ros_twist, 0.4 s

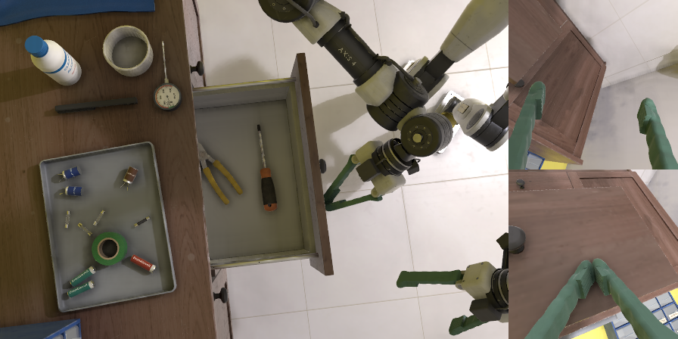R 604 -130 155, 72 -17 -67, 42 88 22, 0. L 649 120 247, 47 -17 -87, 5 98 -17, 124. Camera 743 -234 1147, -9 -6 -99, -62 78 1

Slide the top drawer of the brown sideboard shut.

right_twist: {linear: {x: 0.130, y: -0.128, z: 0.000}, angular: {x: -0.02, y: -0.01, z: 0.00}}
right_gripper: {position: 0.000}
left_twist: {linear: {x: 0.000, y: 0.000, z: 0.000}, angular: {x: 0.00, y: 0.00, z: 0.00}}
left_gripper: {position: 0.124}
